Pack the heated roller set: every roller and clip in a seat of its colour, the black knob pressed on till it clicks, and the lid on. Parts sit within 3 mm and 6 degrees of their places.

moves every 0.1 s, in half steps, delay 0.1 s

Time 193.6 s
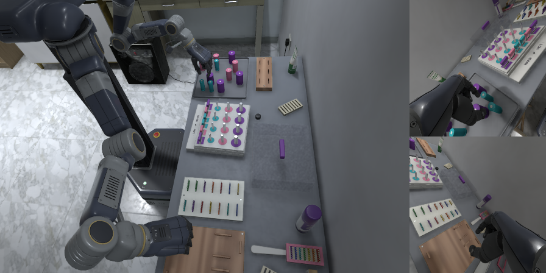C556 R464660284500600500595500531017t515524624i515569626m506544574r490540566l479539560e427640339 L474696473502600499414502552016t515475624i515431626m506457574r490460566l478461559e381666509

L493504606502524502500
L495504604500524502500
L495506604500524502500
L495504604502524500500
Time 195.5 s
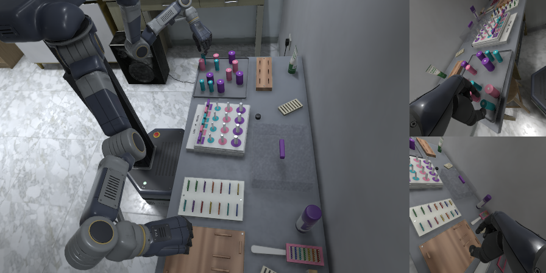C556 R464660284500600500595500531017t515524624i515569626m506544574r490540566l479539560e427640339 L472700516500600500436500577016t515475624i515431626m506457574r490460566l478461559e399672499

L496508502
L496518500
L496524500
L498526502
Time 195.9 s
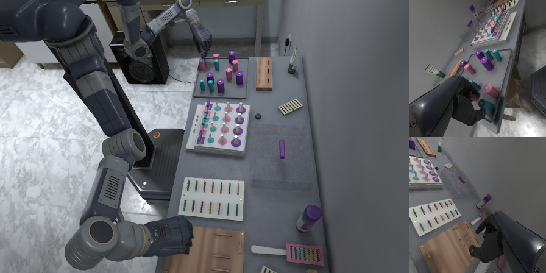C556 R464660284500600500595500531017t515524624i515569626m506544574r490540566l479539560e427640339 L472703516500600500436500577016t515475624i515431626m506457574r490460566l478461559e398672499

L500520502
hold
L498502502
hold
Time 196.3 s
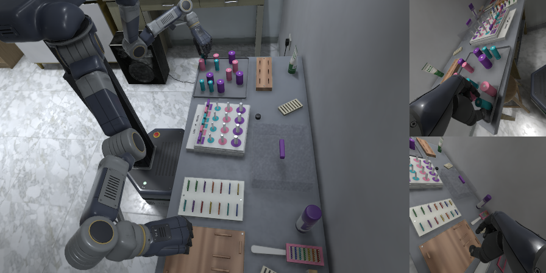C556 R464660284500600500595500531017t515524624i515569626m506544574r490540566l479539560e427640339 L472706516500600500436500577016t515475624i515431626m506457574r490460566l478461559e396672499

hold
L498500502t500496500i500506500
Lt500495500i500507500
Li500507500
Lt500496500i501507499
Lt500498499
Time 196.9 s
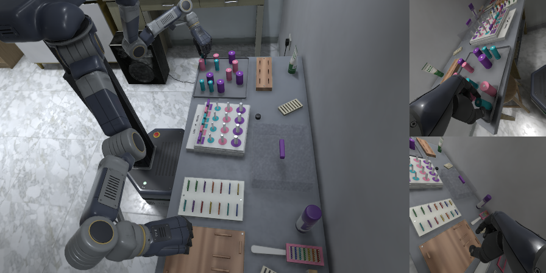C556 R464660284500600500595500531017t515524624i515569626m506544574r490540566l479539560e427640339 L472706516500600500436500577010t515471624i515436626m506457574r490460566l478461559e396672499

L498496502t500492498i501510497m500500498r500499498l501500499
L498480502t501486496i502514495m500500497r500500497l501500497
L498458500t501484495i502515494
L500430492t502483495i503515495m500500497r500500497
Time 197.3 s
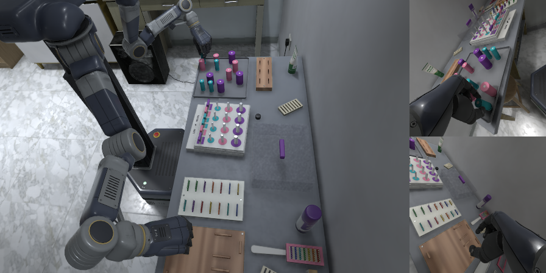C556 R464660284500600500595500531017t515524624i515569626m506544574r490540566l479539560e427640339 L472705516500600500436500577008t515471624i516439626m506457572r490460564l479461558e396672499

L503412480t502483495i502515495m500500497r500500497l501499497
L507412462t502482495m500500497
L511422442i502517494m500500497r500500497
L512442424m500500497r500499497l500500498
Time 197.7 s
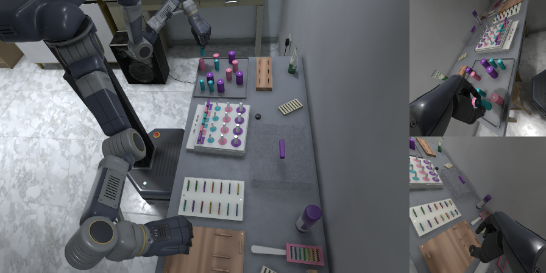C556 R464660284500600500595500531017t515524624i515569626m506544574r490540566l479539560e427640339 L473687511500600500436500577007t515470624i515439625m506457569r490460561l479460555e403673498

L514462410498500500500m500500497l500500498
L516480404
L516492402m500500497r500499498l500499499
L517498400
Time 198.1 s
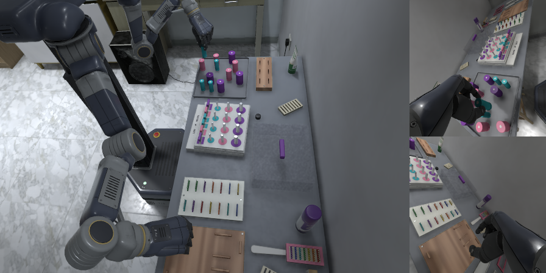C556 R464660284500600500595500531017t515524624i515569626m506544574r490540566l479539560e427640339 L476678492500600500436500577007t515470624i515439626m506456565r490459558l479460553e404673500

L519498400
L518498402m500498499r499499499l500499499
L516498402
L517498400
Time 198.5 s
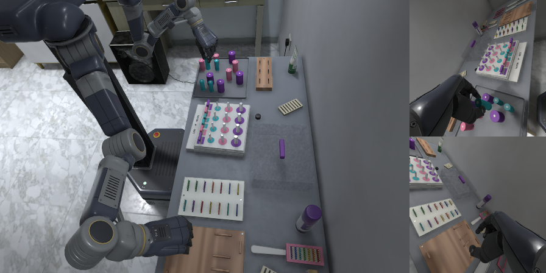C556 R464660284500600500595500531017t515524624i515569626m506544574r490540566l479539560e427640339 L481678469500600500436499577007t515470624i515439626m506456563r490458557l478459552e407673501

L517498400
L516498402
L516500402
L516504404
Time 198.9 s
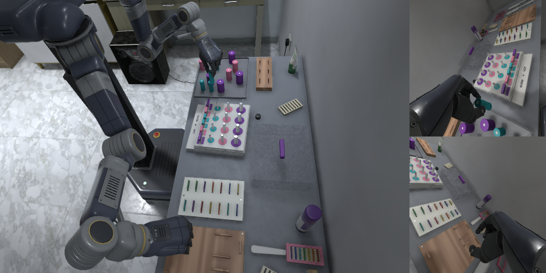C556 R464660284500600500595500531017t515524624i515569626m506544574r490540566l479539560e427640339 L485678447500600500436499577008t515470624i515439626m506455563r490458556l478458551e416673496

L514510414
L509524446
L503532478
R498496504 L498522498
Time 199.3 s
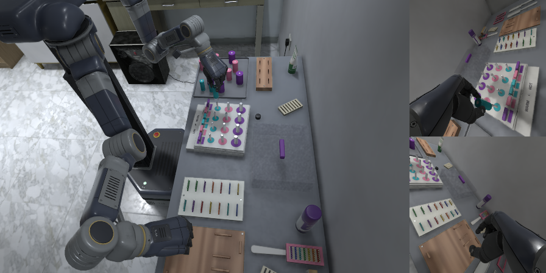C556 R464660284500600500595500531017t515524624i515569626m506544574r490540566l479539560e427640339 L488680429500600500436499577008t515470624i515439626m506455563r490458556l478458551e422671489

L498508504
hold
hold
hold
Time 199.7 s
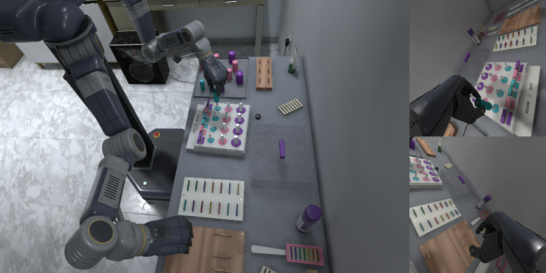C556 R464660284500600500595500531017t515524624i515569626m506544574r490540566l479539560e427640339 L488684428500600500436500577008t515470624i515439626m506455563r490458556l478458551e421672490

L498502502
L496506502
L496510502
L498514502
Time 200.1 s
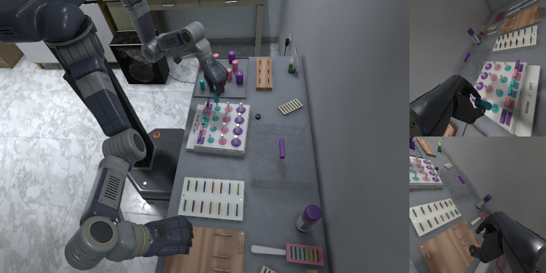C556 R464660284500600500595500531017t515524624i515569626m506544574r490540566l479539560e427640339 L488685428500600500436500577008t515470624i515439626m506455563r490458556l478458551e421672491

L498526502
L498538502
L498540502
L498536502
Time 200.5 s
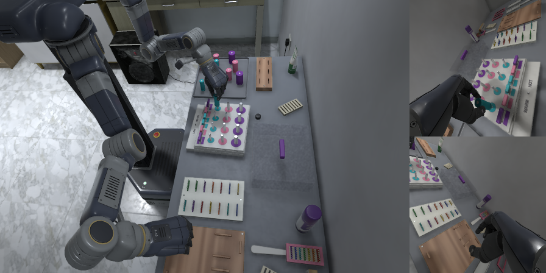C556 R464660284500600500595500531017t515524624i515569626m506544574r490540566l479539560e427640339 L488692428500600500436500577008t515470624i515439626m506455563r490458556l478458551e419672493

L498524502
L498512502
hold
hold
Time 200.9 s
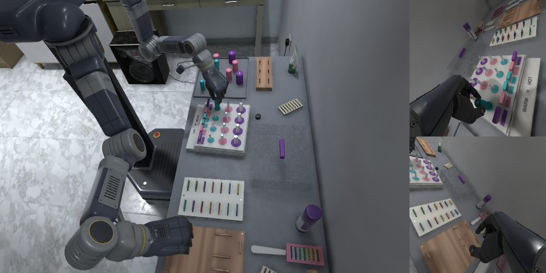C556 R464660284500600500595500531017t515524624i515569626m506544574r490540566l479539560e427640339 L488696428500600500436500577008t515470624i515439626m506455563r490458556l478458551e417673495

hold
hold
hold
L500496502
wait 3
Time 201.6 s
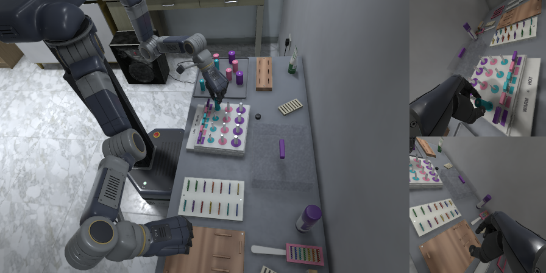C556 R464660284500600500595500531017t515524624i515569626m506544574r490540566l479539560e427640339 L488696428500600500436500577008t515470624i515439626m506455563r490458556l478458551e417673494

Lt501491498i501509498
Lt500499500i500501500
Lt500502500i500499500
Lt500503500i500498500
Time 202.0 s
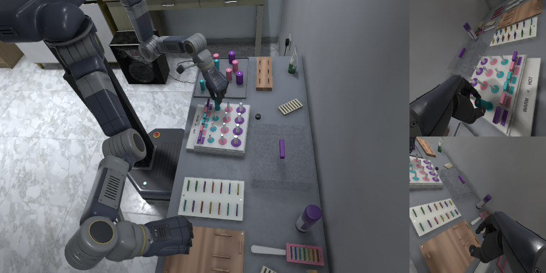C556 R464660284500600500595500531017t515524624i515569626m506544574r490540566l479539560e427640339 L488696428500600500436500577010t515471625i515437626m506455563r490458556l478458551e417673494

Lt500504499i500497499
L498496502t500504500i500494500m500500502r500501502l500501501
L498478504t500502500i500495500m500502506r501503503l500501503
L498458506i500497500m500501504r500501506l500501503
